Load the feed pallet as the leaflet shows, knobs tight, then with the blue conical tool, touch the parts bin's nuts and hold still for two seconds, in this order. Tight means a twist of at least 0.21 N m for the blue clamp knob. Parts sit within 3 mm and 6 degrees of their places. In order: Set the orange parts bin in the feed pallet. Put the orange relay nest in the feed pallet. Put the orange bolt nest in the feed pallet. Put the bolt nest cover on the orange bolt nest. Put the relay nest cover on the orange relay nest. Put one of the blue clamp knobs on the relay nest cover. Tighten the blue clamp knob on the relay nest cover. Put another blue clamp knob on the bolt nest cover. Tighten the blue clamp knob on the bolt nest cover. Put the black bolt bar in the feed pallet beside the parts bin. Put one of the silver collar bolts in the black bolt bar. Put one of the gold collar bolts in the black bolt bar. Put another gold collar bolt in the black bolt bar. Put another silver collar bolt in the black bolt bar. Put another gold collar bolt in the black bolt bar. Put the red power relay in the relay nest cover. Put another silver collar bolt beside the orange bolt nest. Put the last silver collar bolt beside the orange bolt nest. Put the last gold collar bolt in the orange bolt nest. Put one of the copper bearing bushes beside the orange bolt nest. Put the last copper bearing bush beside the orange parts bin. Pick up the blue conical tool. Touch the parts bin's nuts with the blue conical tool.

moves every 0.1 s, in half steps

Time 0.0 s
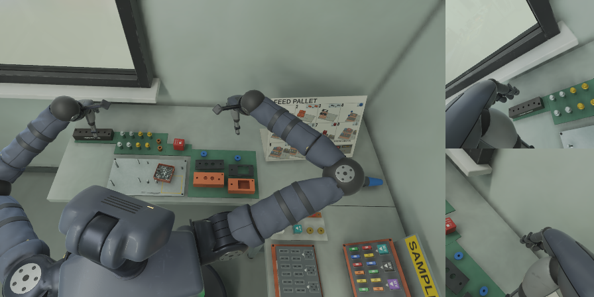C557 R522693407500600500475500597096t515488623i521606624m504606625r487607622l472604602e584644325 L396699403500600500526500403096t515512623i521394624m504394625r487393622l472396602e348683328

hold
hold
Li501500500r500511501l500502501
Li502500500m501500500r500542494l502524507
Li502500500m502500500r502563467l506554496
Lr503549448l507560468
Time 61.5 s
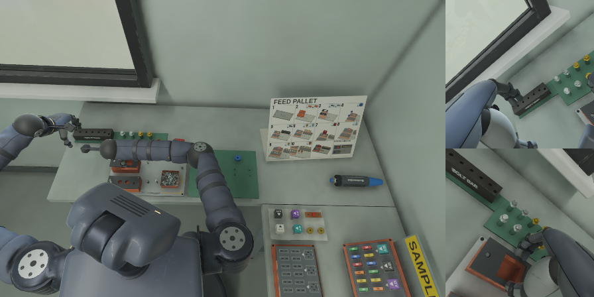C557 R413749395500599490501510599043t515517625i523575626m506575625r490543556l478542551e494695368 L373711397499600501500501400068t515495624i523412626m506411626r490460566l479461560e329679306

R500506500
R500504500
R500502500
hold
hold
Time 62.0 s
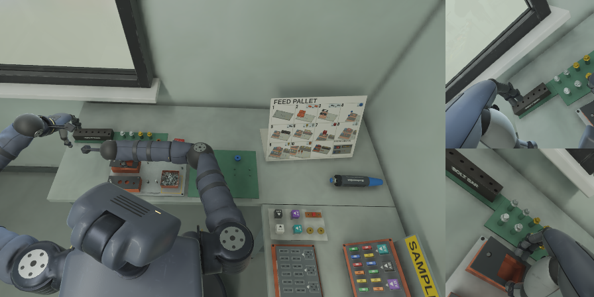C557 R413751395500600490501510599043t515517625i523575625m506575625r490543556l478542551e494696368 L373711397499600501500501400068t515495624i523412626m506411626r490460566l479461560e329679306

R500500500501500498500
hold
R500498500501502498500
R500498500501502496500
R500500500499500494500
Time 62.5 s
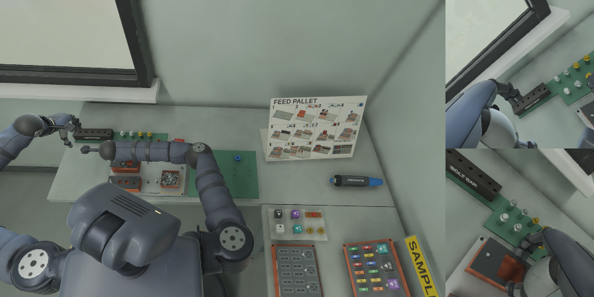C557 R413750396502600491503509600043t515517625i523575626m506575625r490543556l478542551e493695367 L373711397499600501500501400068t515495624i523412626m506411626r490460566l479461560e329679306

R498502499499498492500
R500502500499500492500
R499502502501500493500
R498502499501500493500
R498502499
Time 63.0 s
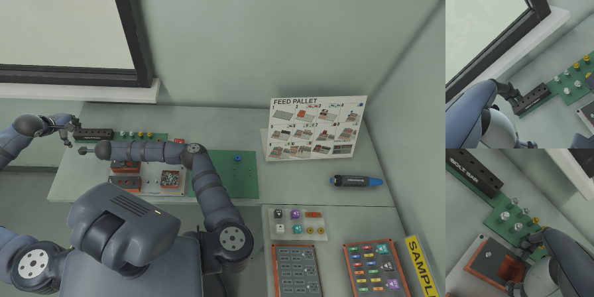C557 R413751396509599490503509600043t515517625i523575626m506575625r490543556l478542551e489694366 L373711397499600501500501400068t515495624i523412626m506411626r490460566l479461560e329679306

R500502500500500497500
hold
hold
hold
R501500498502500501500
R501502498502500504500
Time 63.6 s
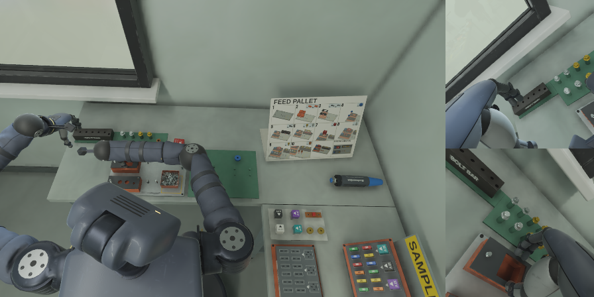C557 R413751396510599491503509600043t515517625i523575626m506575625r490543556l478542551e488695366 L373711397499600501500501400068t515495624i523412626m506411626r490460566l479461560e329679306

R503504500502500507500
R503504500501500506500
R502504501499500504500
R500506500
R500508500
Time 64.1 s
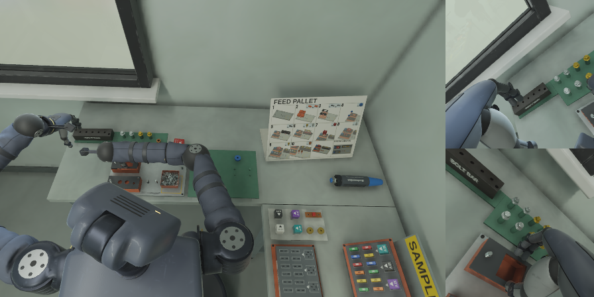C557 R413753396506599491503509600043t515517625i523575626m506575625r490543556l478542551e491696367 L373711397499600501500501400068t515495624i523412626m506411626r490460566l479461560e329679306

R500506500
R501504498
hold
R500502500
hold
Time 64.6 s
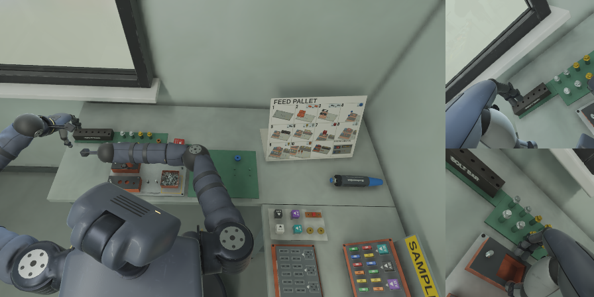C557 R413754396506599491503509600043t515517625i523575626m506575625r490543556l478542551e490697366 L373711397499600501500501400068t515495624i523412626m506411626r490460566l479461560e329679306

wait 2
Rt501510498i500496499m500496499
R500498500t501500500i500499500m500499500
Rt500499500i500502500m500502500
Rt500497500i500503500m500503500
Rt500496500i500504500m500504500
Rt500492500i500508500m500508500r500499502l500499502
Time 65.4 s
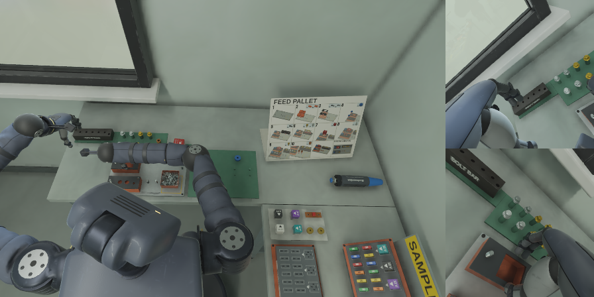C557 R413754396506599491503509600051t515513624i524579626m506579625r490543556l478542551e490697366 L373711397499600501500501400068t515495624i523412626m506411626r490460566l479461560e329679306

Rt500492500i500508500m500508500r500499504l500499503
Rt500495500r500497505l501498506
Rr500499506l501499504
Rl500500503
Rr500501503l500500502
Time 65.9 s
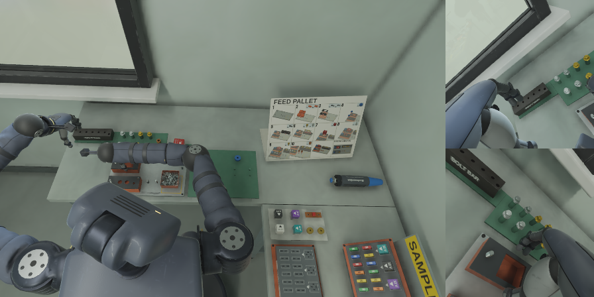C557 R413754396506599491503509600064t515507624i524586625m506586625r490541564l478540557e490697366 L373711397499600501500501400068t515495624i523412626m506411626r490460566l479461560e329679306

Rr500500502
R503486500r500500502
R507462501l501500501
R528448504r500500501e530466516
R557448509l500499501e558468523
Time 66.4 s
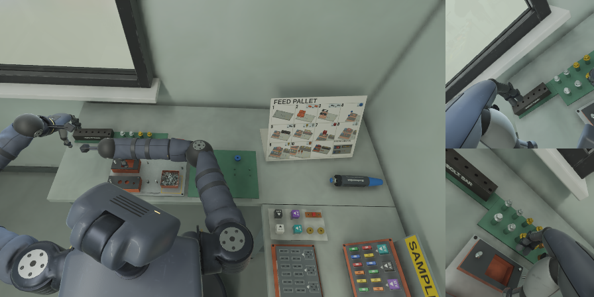C557 R417746396506599492503508600064t515507624i524586625m506586625r490541566l479540559e493693368 L373711397500600501500501400068t515495624i523412626m506411626r490460566l479461560e329679306

R582454516l500499501e581480523
R595462519e594480520
R598468518
R596470517
R598468518 L516504502500502500500t500491500i500507500m500508500
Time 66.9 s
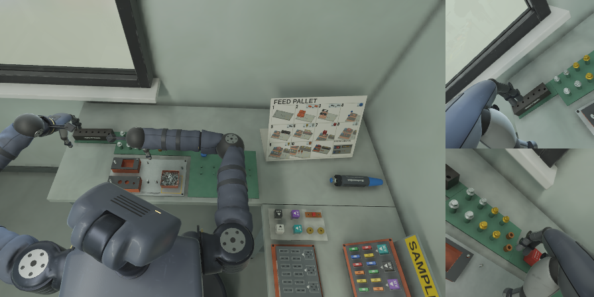C557 R443736401505599492502508600064t515507624i524586625m506586625r490540566l479539560e518688373 L373711397500600501500501400068t515495624i523412626m506411626r490460566l479461560e329679306

R599468517 L548514507500506500500t500488500i500511500m500512500
R599470517e593478489 L578522511500510500500t500488500i500511500m500512500
R599470520 L594526513500510500500t500497500i500501500m500502499l500500499
R598468518 L599526514500510500500t501487498i500506499m500506498r500499498l500499498
R598468518 L596528514500512500500t500501500i500502500m500502500r500499500l501500500
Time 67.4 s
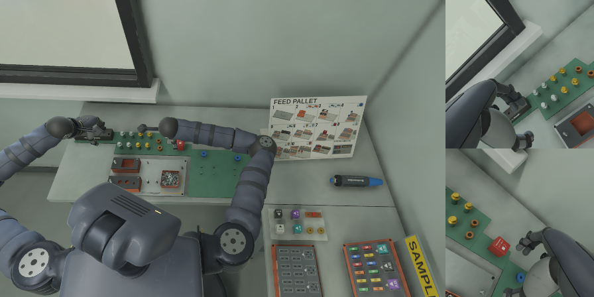C557 R471727405505599491502509600064t515507624i524586625m506586625r490540566l479539560e544683369 L396717400500600501491501400038t515478624i523425625m506425625r490460565l478461559e334681318

R598468518 L596528514500512500500t501491499i500508499m500507499r500500499l501500499e540506562
R598468518 L597528513500512500500t500504501i501500500m500499501r500500501l500500501e546506561
R597468515 L599526514500512500500i500499500e549508561
R597470515501500498500 L599528514500512500500r500500501l500500501
R596470517e564490454 L597528513500512500500m500499500
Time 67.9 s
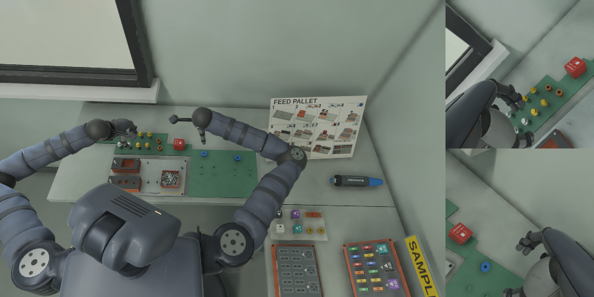C557 R498718410506599492502508600064t515507624i524586625m506586625r490540566l479539560e566680357 L423725404499600501479500402041t515481625i524426625m506425626r490460566l479461560e348684335

R595466519e561482451 L597526515501510498500
R587472515e550486456 L597528513500510500500
R576476514e540496463 L597528513500512500500
R564480512e528496471 L596526514501512498500
R549484508 L596528514500512500500
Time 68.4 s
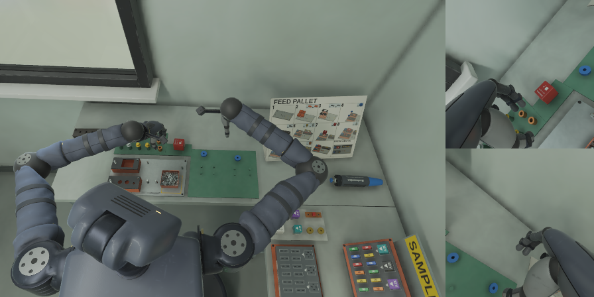C557 R519712414506599491502508600064t515507624i524586625m506586625r490540566l479539560e579677346 L450733407500600500469500405041t515481625i523426625m506425625r490460566l479461560e367688349

R531488506 L596528514500512500500
R513496503 L597528513501512498500
R503500500 L597528513501512498500
L596528514501512498500e587512522
L594528513501510498500e586508517
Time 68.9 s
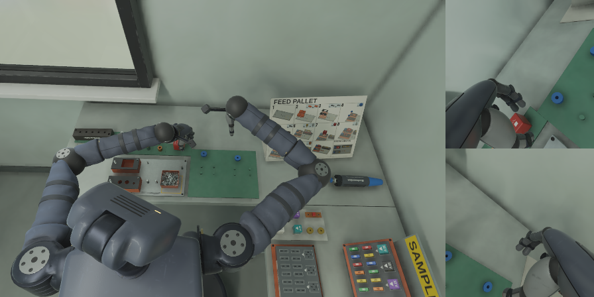C557 R522711414506599492503508600064t515507624i524586625m506586625r490540566l479539560e581677344 L478741411500600500458500409041t515481625i523426625m506425625r490460566l479461560e390692357

L591532513500510500500e587514510
L575540511500510500500e574522503
L552550508501510498500e552526498
L531552506e532526495
R497498500 L513548503501504498500
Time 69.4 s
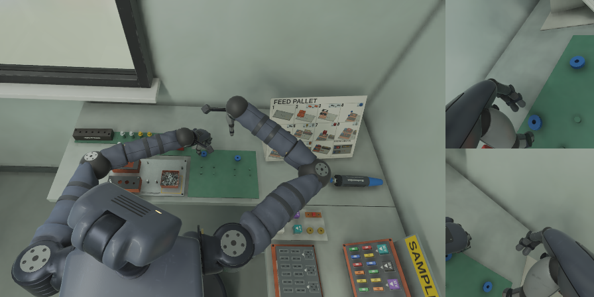C557 R522711414506599492503508600064t515507624i524586625m506586625r490540566l479539560e581677344 L494754413500600499451499413041t515481625i523426625m506425625r490460566l479461560e408698358

L503532500
L500514500
hold
hold
hold
L498510499
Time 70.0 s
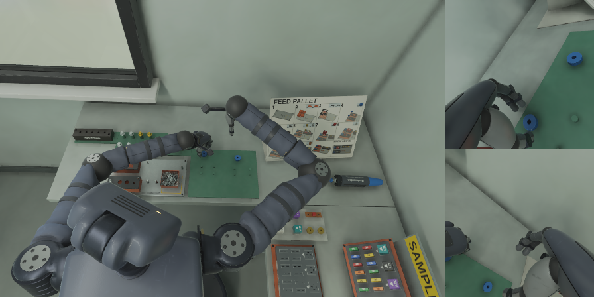C557 R522711414506599492503508600064t515507624i524586625m506586625r490540566l479539560e581677344 L494757413500600500450500413041t515481625i523426625m506425625r490460566l479461560e409700357

L500522500
L500526500
L500522500t500495500i500504500m500505500
L500518500t500494500i500505500
L500512500t500494500i500505500m500505500
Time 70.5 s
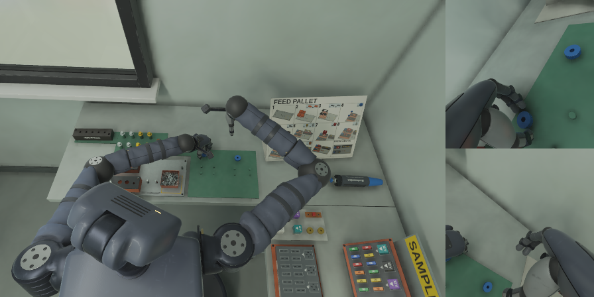C557 R522711414506599492503508600064t515507624i524586625m506586625r490540566l479539560e581677344 L494763413500600500450500413034t515478625i523429625m506429625r490460566l479461560e410704356

Lt500495500i500505500m500505500
L498502499t500495500i500505500m500505500
Lt499495500i500505500m500505500
Lt499498500i500505500m500506500
Lt500495499i500502500m500502499
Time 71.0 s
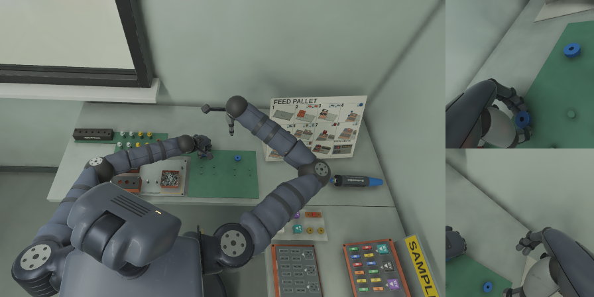C557 R522711414506599492503508600064t515507624i524586625m506586625r490540566l479539560e581677344 L494763413500600500450500413023t515473625i524435626m506435626r490460566l479461560e410704356

Lt502486496i499504498m500505497r500500498l500500498
L500502500t503477493i499508497m500508496r500500497l501500497
Lt502478493i499509497m500510496r500500497
R501504498500496500500t500504500i500496500m500496500 L501496498i499511497m499511496r500500497l501499497
R507526495499478502500t500512500i500489500m500489500 L500476500r500500497
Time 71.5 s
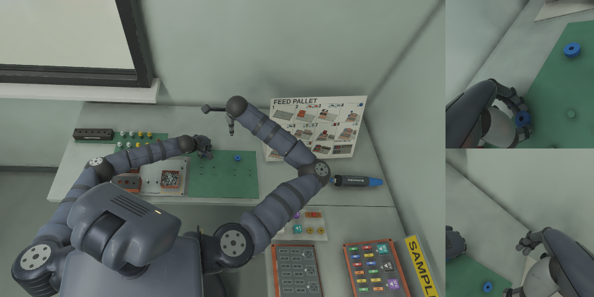C557 R522711414506599492501508600062t515508625i524585625m506585625r490540566l479539560e581677344 L494763413500600500450500413020t516470624i524436625m506435625r490460562l479461556e410704356

R513550493499458504500t500504500i500498500m500498500 L497452500500496500500t502479493i498510497r500500497l500500498
R516560492501448506500t500501500i500498500m500498500 L490432497502488501500r500500497l500500498e484460510
R517562491501446506500t500503500i500496500m500496500 L475422493502482501500t501486496i498505499m501508497l500500498
R517562491501446506500t500504500i500495500m500495500 L440438489500478500500t501485495i499506498m501509496r500499497l500499498
R515562491501446506500t500504500i500496500m500496500 L411464484498478499500t501483494i499507497m500510496l500499498
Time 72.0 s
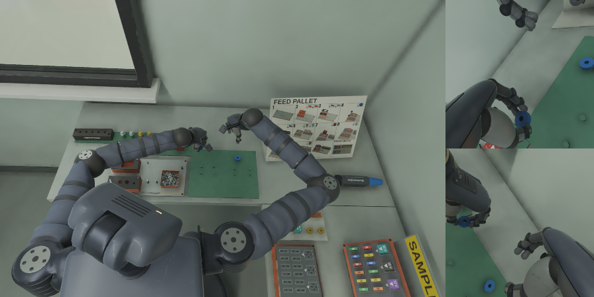C557 R526727412505600494456508589045t515516625i524576626m506576625r490540566l479539560e588683334 L487747412500600501461501408020t516470624i524437625m506435625r490460558l479460553e402696358

R513562493502446504500t500505499i500497499 L396486480497478500500t501480494i498509497m499511496e411490491
R513562493502446504500t501511498i500494499m500495499r500500497l501500498 L395496478499478502500t501479493m499512496r499499499l500499499e413492485
R517562491502446504500t500501500i500501500m501500500r500499500l501500500 L395500478499478502500e413498478
R519562492503446505500t500497501i500502501r500500501 L396502477499478502500r500498499e417500473
R516562492503448505500m500502501l500500501 L395500478499478502500e416500467
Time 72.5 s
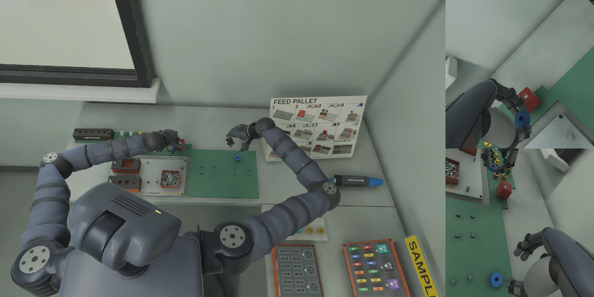C557 R530744410503600498417504556038t515521624i524574625m507574625r490540566l479539559e589689331 L459744406500600501482501402019t516470624i523437625m505435626r490458556l478458551e378694353

R513558493503450505500 L393500477499478502500e422500464
R511550493502458504500 L393502477499478502500e421498458
R507540495502472504500 L395502478498478499500e426496455
R504522498502486501500 L395500478498478499500e430496450
R500508500 L396498477499478502500t500483495i499508498m501510496r499500500e434494448
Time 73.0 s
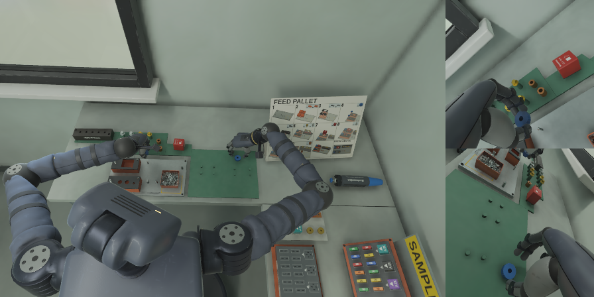C557 R533756409500600500404500526041t515519625i524575626m506575626r490540566l479539560e587694334 L429744400501600500503500400019t516470624i523436625m505435626r490457556l478458551e356694341

L398498478499478502500t499486496i499507498e438492446
L402500479500478500500i499506498m500509496e442490444
L412500482500480500500
R501498498 L426500485499484502500
L446510488499488502500
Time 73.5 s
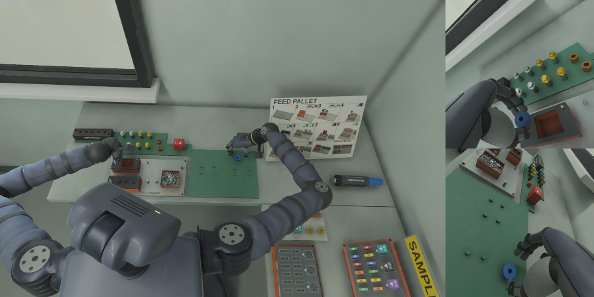C557 R533756409500600500404500526041t515519625i524575626m506575626r490540566l479539560e586694334 L404744395500600501522500402019t515470624i523437625m506435625r490457556l478458551e341692327

L465520493
L482516496500496500500
L496506499500498500500
hold
R500500500
Lt501482495i499506499m500511496
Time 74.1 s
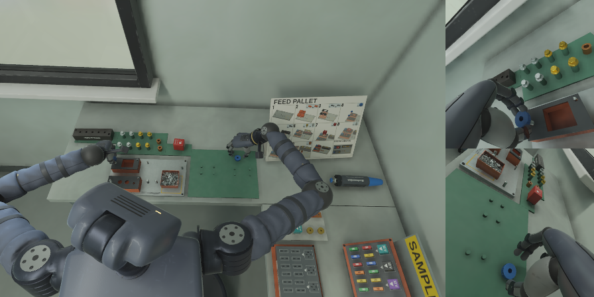C557 R533756409500600500404500526041t515519625i524575626m506575626r490540566l479539560e586694334 L399747394500600500525500403019t515470624i523438625m506435625r490457556l478458551e339693323

L503500500502500501500t501478493i499508498m500513495
L504502498503500502500t501477491i499509497m500514494
Lt501476491i499509497m500515493
L500504500t501475491m500516493
L500506500
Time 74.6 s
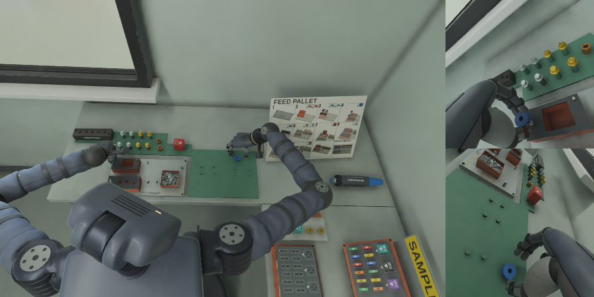C557 R533756409500600500404500526041t515519625i524575626m506575626r490540566l479539560e586694334 L400748394499600502526502403018t515469624i524439625m507434625r490457556l478458551e339693324

L500508500
L500510500
L500512500t502474490i498509497
L500514500t503471488i498510496m498517492
L500512500500508500500
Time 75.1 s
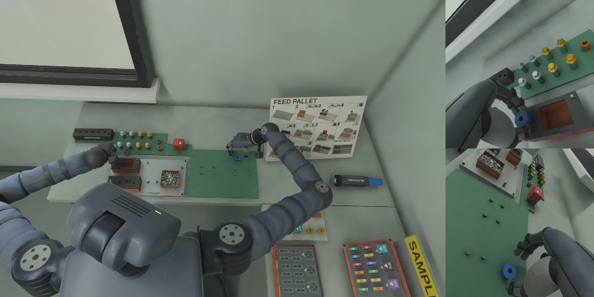C557 R533756409500600500404500526041t515519625i524575626m506575626r490540566l479539560e586694334 L400751394499600502525502403018t515470624i524438625m506435625r490457556l478458551e340695324

L500506500497546500500
L497502500496584499500t503470487i498512496m500517492e468464460
L497502500497590498500
L497502500498582499500t501471488
L497502500498576499500
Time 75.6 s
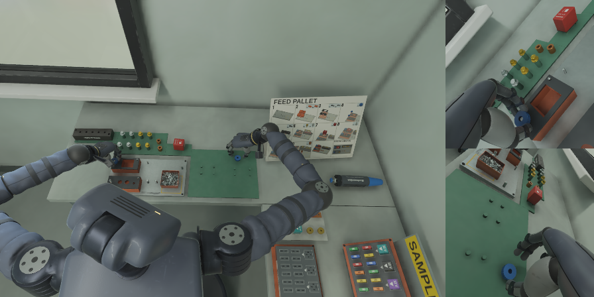C557 R533756409500600500404500526041t515519625i524575626m506575626r490540566l479539560e586694334 L400751394499600499462499408018t517469624i524437625m505435625r490457556l478458551e334689316

L497502500500570497500
L497502500501568498500
L499502502500570500500
L499502502500576500500e517524524
L499500502500582497500e527538534
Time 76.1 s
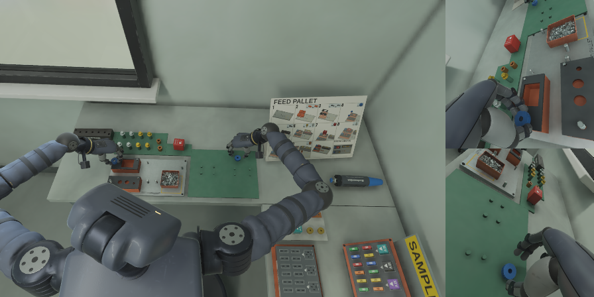C557 R533756409500600500404500526041t515519625i524575626m506575626r490540566l479539560e586694334 L399751394499600500412499452018t517469624i524437625m505436625r490457556l478458551e336690319

L499502502498590499500
L499502502500600500500t499471488i497514495m500516493
L500500503498590499500t499482494i498508497m500510496
L502498504498550499500t500497499i500502499m500502499
L503496502500516500500t500501500i500499500m500499500
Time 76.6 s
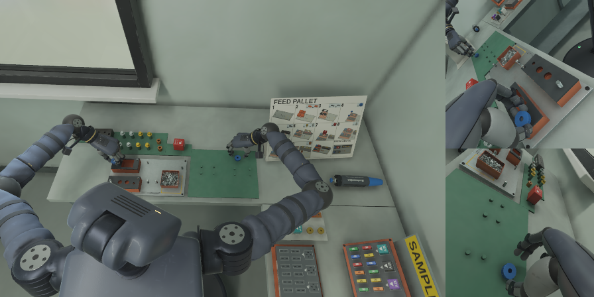C557 R533756409500600500404500526041t515519625i524575626m506575626r490540566l479539560e586694334 L399751394500600500403500524020t518471624i524436625m505436625r490457556l478458551e346696332

L503498502t499502500i500498500m500497500
L502500501500484500500t499502500i500497500m500496500
L502500501500440500500t499506499i500494500m500494500r500501501l500501501e462492458
L500500500500408500500t498511499i500489500m501491500r500501502l500501504
L498498496500406500500t497510500i500492501r500502506l500501503
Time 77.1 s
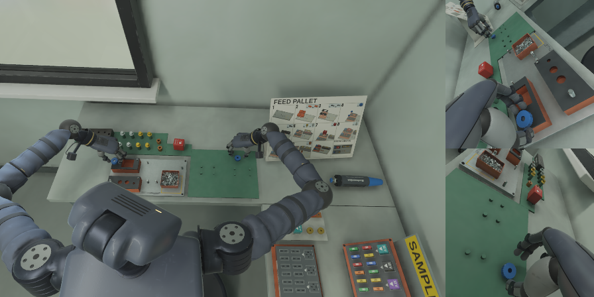C557 R533757409500600500404500526041t515519625i524575626m506575626r490540566l479539560e586694334 L400751395499600500401499486035t517479624i524428625m505428625r490458557l478459553e340694325

L500498497500410500500t498505500i500496500r500501504l501501505
L501500498502416501500l501501504e473478461
L503500500503424500500r500500502l501501504
L502498501501430498500t500499500e491500483
L500502520501452498500r500500502
